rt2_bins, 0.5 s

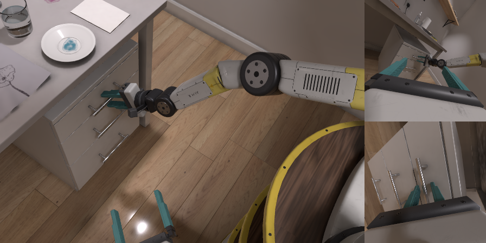R 878 -100 24, 85 16 -51, 51 1 86, 34. L 528 184 184, 79 -61 -7, -54 -74 40, 110. Camera 330 419 1066, 24 -49 -84, -82 -56 9

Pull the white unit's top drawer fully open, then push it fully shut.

0 129 128 128 128 128 128 255 128 128 128 128 128 128 0
